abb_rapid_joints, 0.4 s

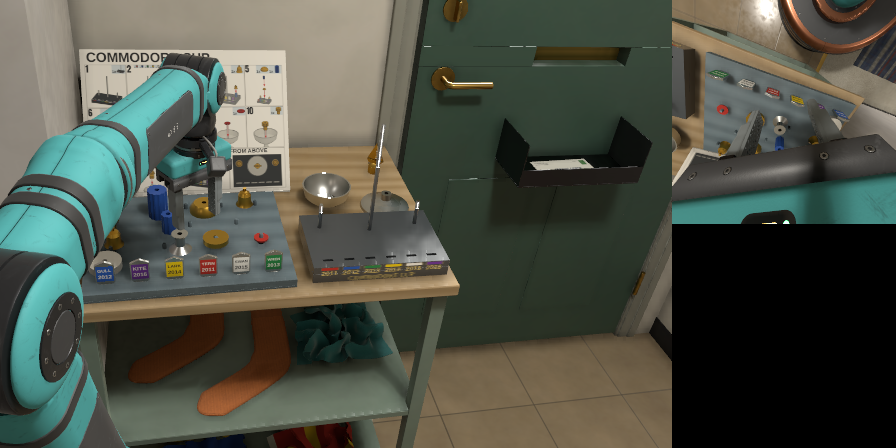R joints 3 -23 121 0 82 -52, 425 -21 949, 0 0 -100, -75 66 0, 60. Camera -502 -244 1590, 82 0 -57, 5 -100 8
MoveAbsJ [3.3,-22.5,120.7,-0.1,81.7,-51.7], vmax, fine, tool0;
g_MoveTo 59.6;

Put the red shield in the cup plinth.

MoveAbsJ [4.2,-19.7,123.2,-0.1,76.5,-94.6], vmax, fine, tool0;
g_MoveTo 26.3;
